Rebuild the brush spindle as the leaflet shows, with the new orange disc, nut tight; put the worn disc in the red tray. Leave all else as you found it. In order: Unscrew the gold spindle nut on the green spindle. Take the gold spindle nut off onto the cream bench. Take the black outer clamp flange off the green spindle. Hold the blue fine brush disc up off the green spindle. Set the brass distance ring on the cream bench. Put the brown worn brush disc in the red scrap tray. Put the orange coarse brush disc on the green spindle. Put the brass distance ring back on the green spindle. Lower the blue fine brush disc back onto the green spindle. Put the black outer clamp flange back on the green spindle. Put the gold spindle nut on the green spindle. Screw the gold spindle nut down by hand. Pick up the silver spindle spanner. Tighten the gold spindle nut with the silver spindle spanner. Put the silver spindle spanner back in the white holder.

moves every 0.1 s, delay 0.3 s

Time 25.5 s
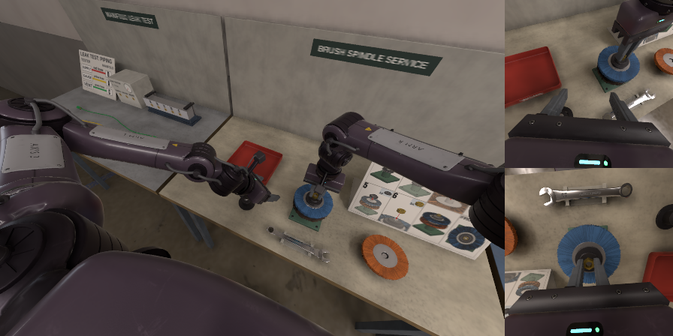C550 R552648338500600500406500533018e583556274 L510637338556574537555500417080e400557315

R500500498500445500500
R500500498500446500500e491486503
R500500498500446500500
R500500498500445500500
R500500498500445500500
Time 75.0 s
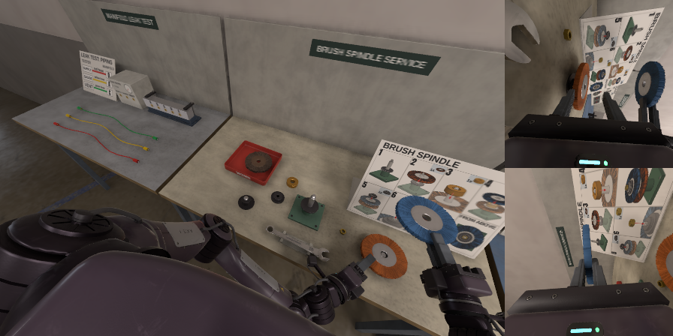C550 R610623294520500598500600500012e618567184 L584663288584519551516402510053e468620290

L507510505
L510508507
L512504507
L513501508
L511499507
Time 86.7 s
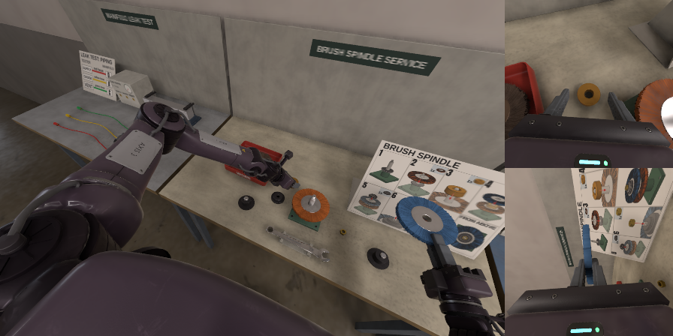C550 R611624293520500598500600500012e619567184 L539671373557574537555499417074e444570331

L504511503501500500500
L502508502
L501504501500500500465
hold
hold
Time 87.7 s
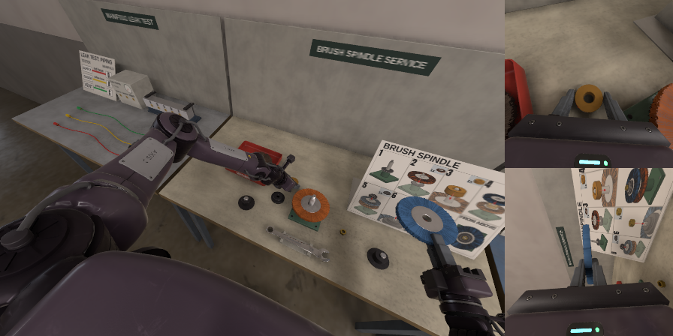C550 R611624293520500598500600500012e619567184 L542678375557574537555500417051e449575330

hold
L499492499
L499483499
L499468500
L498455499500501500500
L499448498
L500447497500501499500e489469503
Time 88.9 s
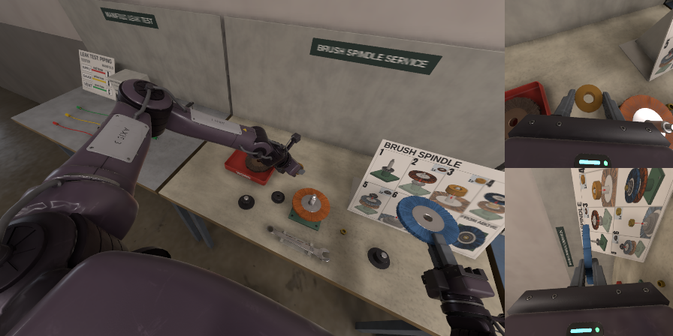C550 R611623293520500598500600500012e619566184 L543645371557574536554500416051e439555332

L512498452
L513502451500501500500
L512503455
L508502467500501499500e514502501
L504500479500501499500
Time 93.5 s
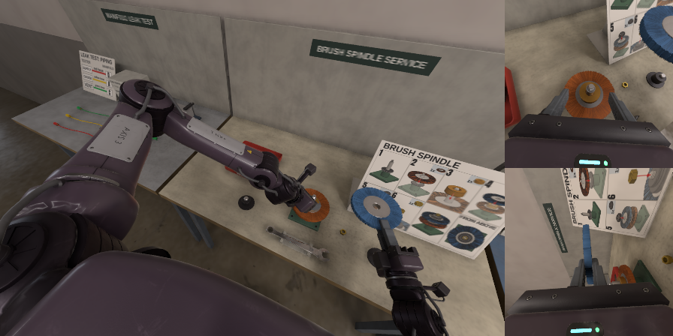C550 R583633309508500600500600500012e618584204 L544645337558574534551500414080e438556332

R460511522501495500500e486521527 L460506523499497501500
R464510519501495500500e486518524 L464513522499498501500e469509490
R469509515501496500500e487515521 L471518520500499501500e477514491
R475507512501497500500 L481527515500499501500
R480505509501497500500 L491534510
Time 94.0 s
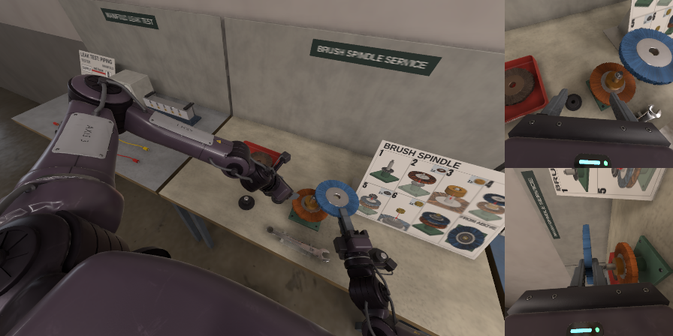C550 R562640321498500600500600500012e611596219 L525647347555575535554500416080e420555327

R487503506 L500539506e512524503
R492501503 L504539503e514528502
L504529501
L503517500
L500508499
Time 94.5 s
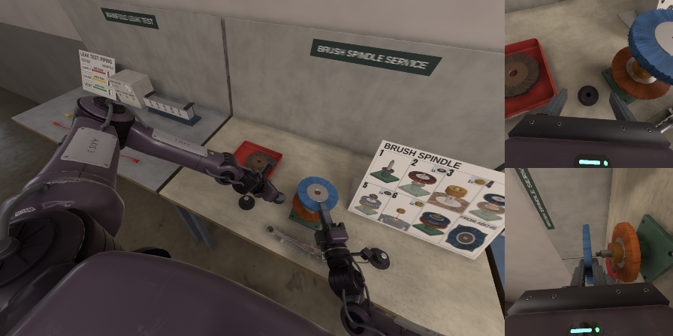C550 R552644327494500600500600500012e606600224 L521666353554576535555500416080e421566327

hold
hold
hold
hold
hold
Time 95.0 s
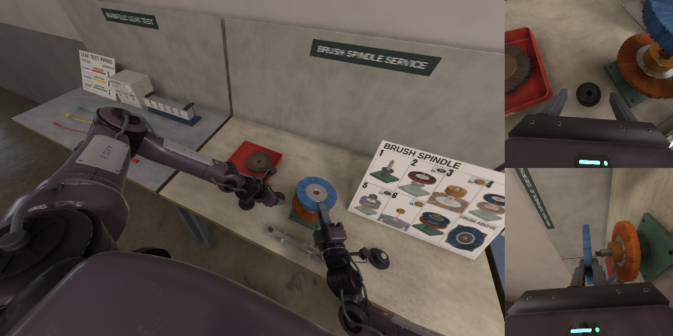C550 R552644327494500600500600500012e606601225 L521671353554576536555500416080e423569327

L501499499
R501498499 L501499498
L501499498
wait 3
R499499498 L500501500
R499501498 L501503500
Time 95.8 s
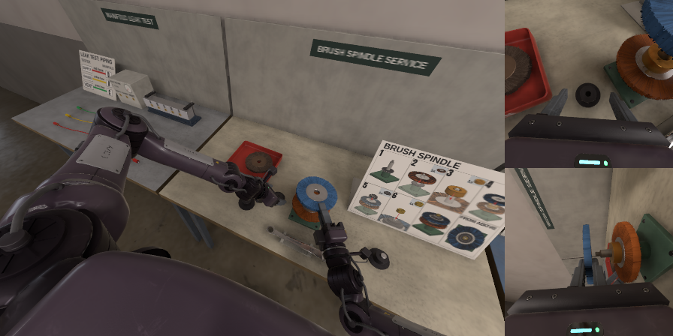C550 R553644327494500600500600500012e606600225 L522671353554576536555500416080e424569327

R500503499 L503507501
R500505499 L505510502
R500507499 L505512502500499500500
R500508499 L504511502
R500508499 L503507501
R499508498 L502504501
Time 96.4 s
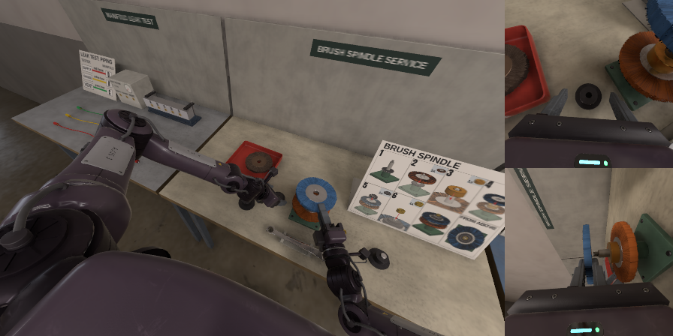C550 R552647327494500600500600500012e605602225 L524676355554576536555500417080e427572328

R499509498 L501502499
R500511499 L500500499500500500465
R500510500
R500508499500500500500
R500505499
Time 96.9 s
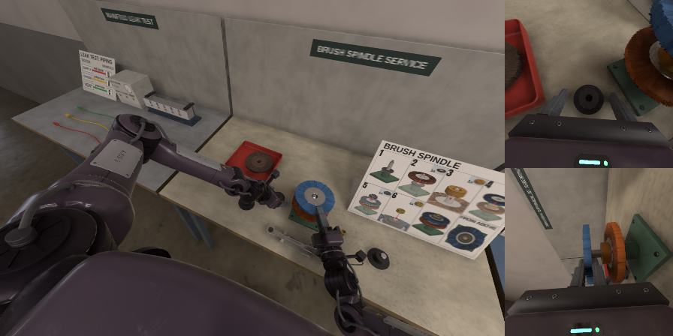C550 R552652327494499600500600501012e602605225 L525678355554576536556500417080e430574328

R500503499
hold
hold
hold
R500500499500500500514
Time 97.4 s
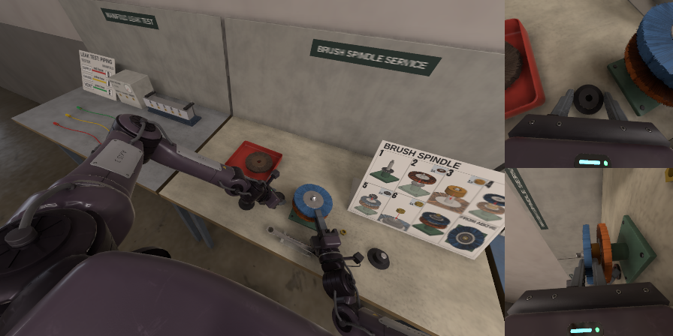C550 R552655327494500600500600500012e601606225 L525678356554576536556500417057e429574328

R500500499500500500509
hold
L500498499
L499492499
L499483500
R500499496 L499469500500501500500
R500498491 L498458500
R500499484e505497497 L498450500500501500500e485474499
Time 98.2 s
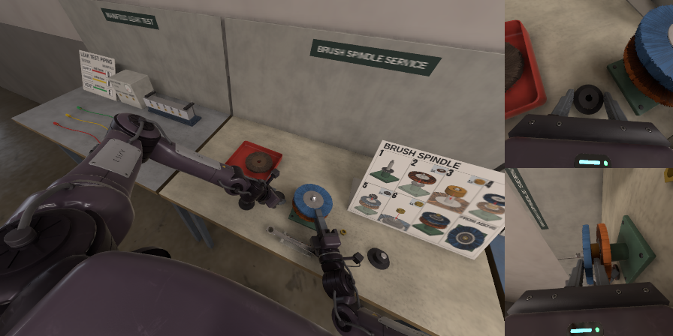C550 R553656327494500600500600500021e601606225 L524675356554576536556500417056e428572328

R501499480499500499517 L499449499e486473499
R504498481496501498500 L502452497500501500500
R507498484492502496500 L508458495500502500500
R509498488488503494500 L517470489
R510498491486504492500 L527481483
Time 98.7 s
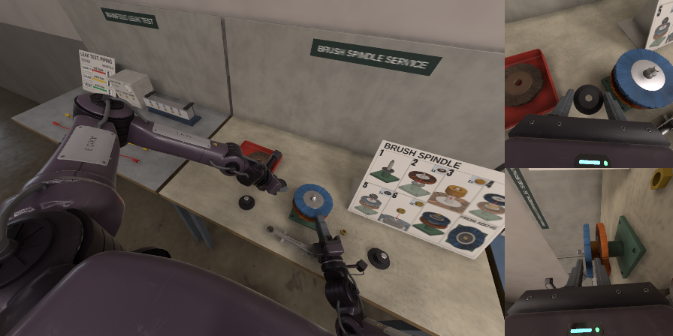C550 R554655319495503600501600497027e604604222 L524650356555576535554500416056e419560327

R511498492485503492500 L536492478501501500500
R511498491484502493500 L541499475e541503512
R511497491483502493500 L541502473500501499500e543503509
R510497491484502493500 L538502475500501499500
R509497491484501494500 L527501481
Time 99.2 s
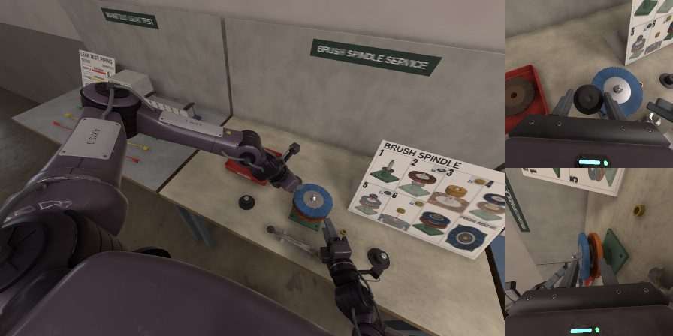C550 R559654314503533595515593467038e612594217 L542642345555576534552500415056e432558331

R509498491483501494500 L516500488500501500500
R509497493483501495500 L506499495
R508498494483500496500 L500499498
R509500495484499496500
R509502497484499496500
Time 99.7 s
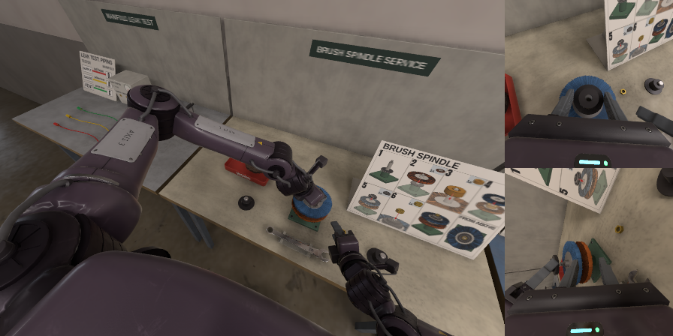C550 R564654310510557582523579442038e618583213 L553644339556576533551500414056e445560333

R509504499484499497500
R509506501483498497500
R510508503482498498500
R510509505482498499500
R509510506481497500500
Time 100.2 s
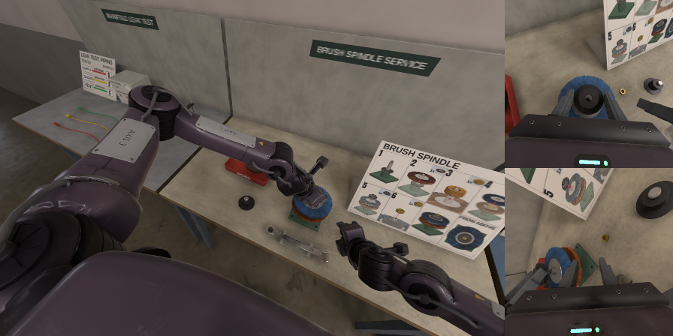C550 R570655310513578562529557423038e619579216 L553644339556576533551500414056e445560333

R509510506481497500500e490499540
R509510506481497501500
R509509507482497502500 L499498499
R509509506483496503500
R509510505484496504500
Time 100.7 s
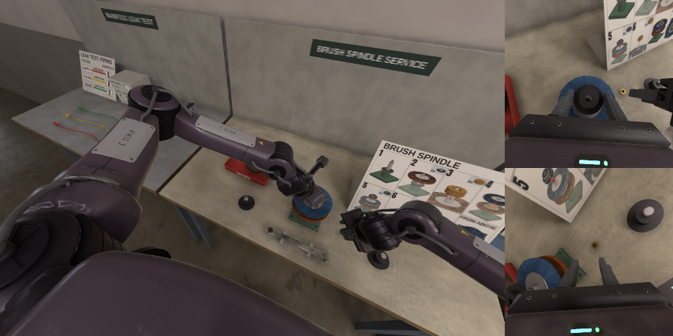C550 R577661314510595530534525409038e615579233 L553643339556576533551500414056e445560332

R507511505486497504500e485493530
R505512504489497504500e486492527
R504513502492497503500
R501515500495498502500
R500513499497499501500
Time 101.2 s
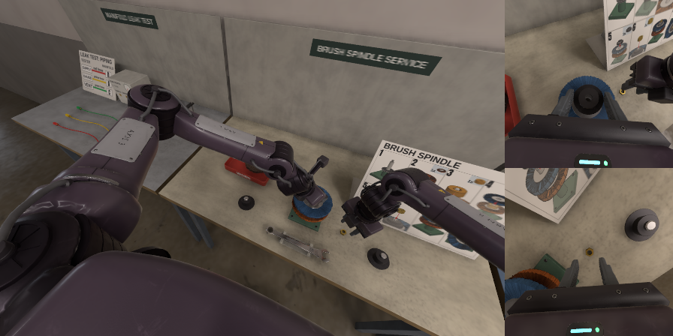C550 R581666317502600506538505408038e608576248 L553643338556576533551500414056e445560332

R500508499498499501500
R499504499
hold
hold
hold
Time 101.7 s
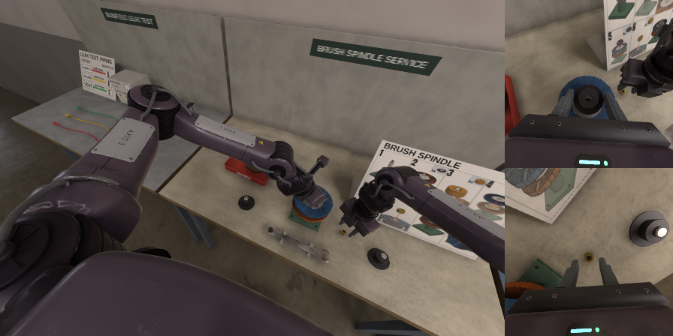C550 R581672317500600500541500409038e604578252 L553643338556576533551500414056e445560332

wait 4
R499501498 L499500499
R499504498 L499501499
R499507499 L499504499
R499509499 L500506499
R500511499500499499500 L500508499
R500511499 L499508499
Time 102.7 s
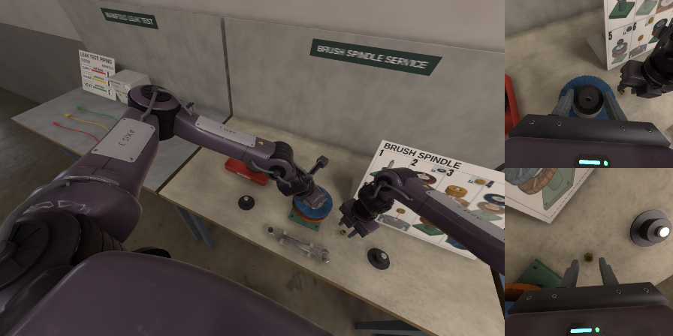C550 R581674317500600500541500409038e604579252 L553644338556576533551500414056e445560332

R499508500 L499508499
R499504499 L499508499
L499507498
R500500499501500500470 L499507499
L500504499
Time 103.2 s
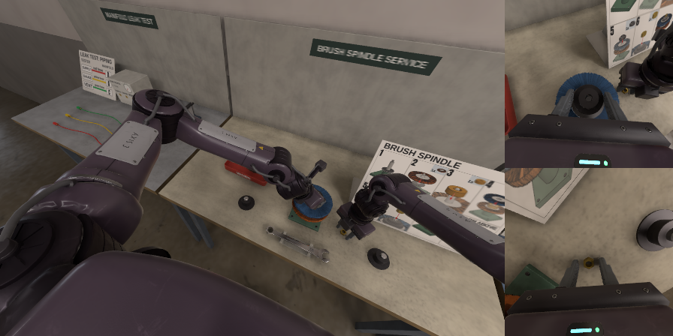C550 R581679317500600500541499409038e602581252 L553649339556576533551500414057e446563332

R500499499 L500501499
hold
hold
hold
hold
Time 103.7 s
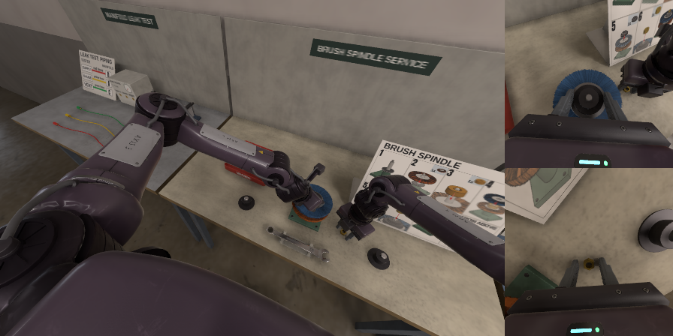C550 R582680317500600500541500409030e603582252 L553651339556576533551500414056e446564332

hold
L500499499
hold
hold
hold
L499499499
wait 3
L500500499500500500521
hold
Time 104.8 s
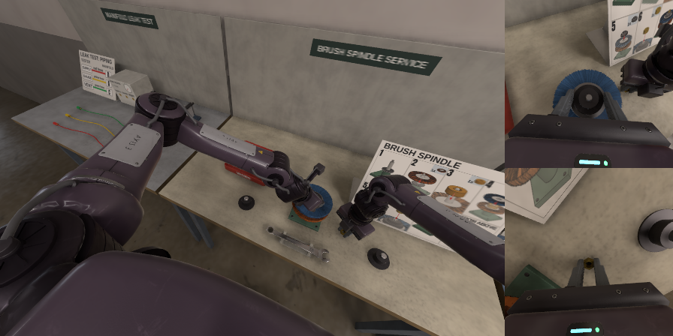C550 R581680317500600500541500409018e603582252 L553651338556576533551500414056e446564332

hold
hold
hold
L499499499
L497496498
L495493496
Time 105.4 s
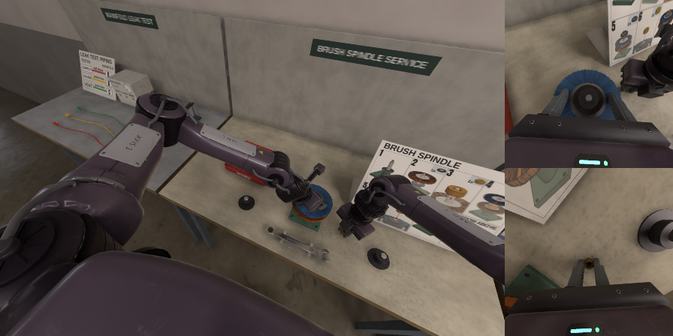C550 R581680317500600500541500409018e603582252 L553652339556576533551500414077e446564332

L490488494
L486484493500501500467
R499497499500499500500 L482485491500503500500
R499495499500497500500 L478489491500506500500
R499492499500495500500 L473495491500511500500
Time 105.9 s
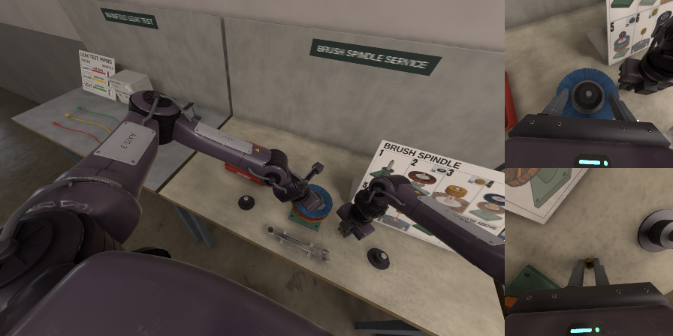C550 R581680317500600500541500409018e603582252 L549647336556576533550500414077e442562332

R499489499500492500500 L470501491500514500500
R499486499500489500500 L468504491500516499500
R498484499500487500500 L467506491500518499500
R498483500500485500500 L467507491500518499500
R498482500499484500500 L468507491500518499500
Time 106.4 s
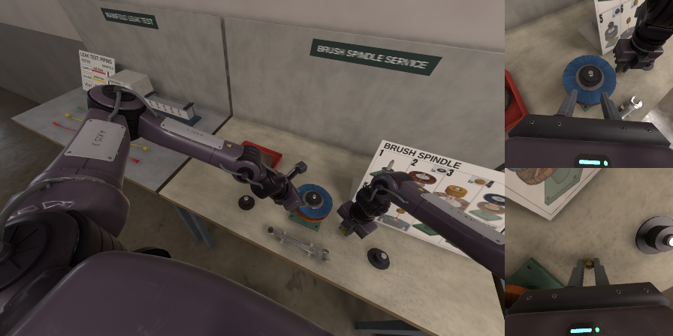C550 R581675317500600500552500415018e604579252 L535645332562576520531500405044e423559328

R499481500499483500500 L473509490500518500500
R498481500500481500500 L479511488500517500500
R498481500500481500500e501482505 L488515484500517500500
R498481500500482500500e501477506 L497518481500517500500e508509504
R498481501500482501500e500476506 L507522478500517500500
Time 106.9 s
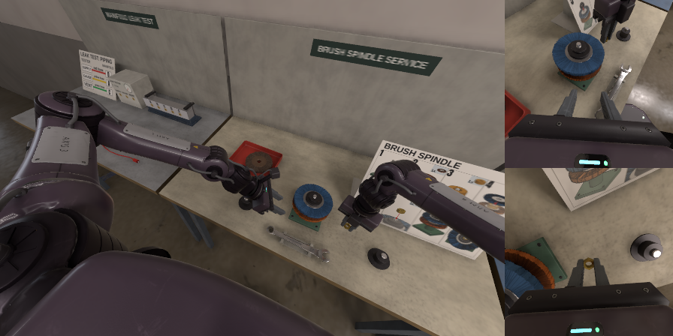C550 R581665318500600500579500438018e606573253 L519651326566575496495500400044e409558321

R498481500500481501500e500479504 L514525476500516500500
R498481500500481500500e498480506 L520525475500516500500
R499481500500482500500e497476507 L522525475500514500500
R498480500500482500500e496473506 L518518480500510499500
R498481500500482500500e496476505 L511511487500506499500
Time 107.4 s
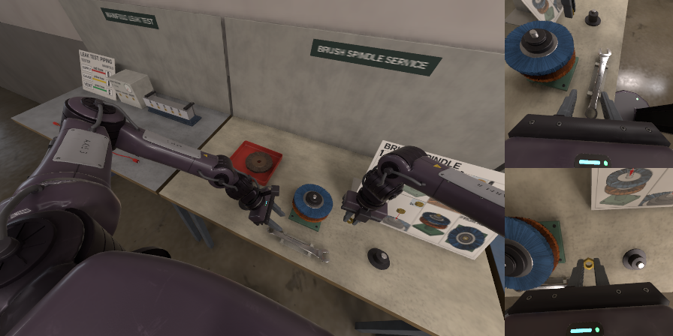C550 R579656319500600500594500466018e607561255 L524663315563575477466500406044e420564326

R496482500500482500500 L504504494500503500500
R494483502500481500500
R492487504500481500500
R490491506500482500500
R487495508500482500500
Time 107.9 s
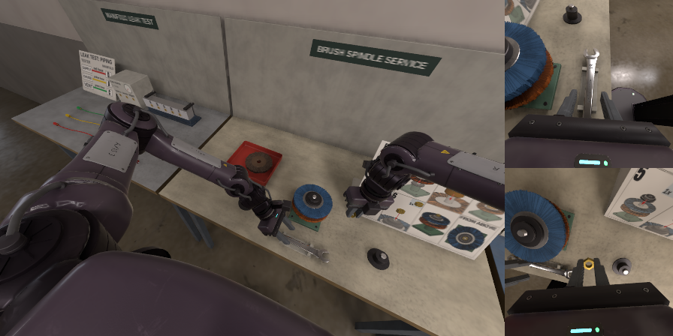C550 R578646320500600500600500501018e605550256 L529669310560574470456500410044e429568329

R484497509500482500500
R483498510500482500500
R483498510500481500500
R483498510501481500500
R483498510501482500500
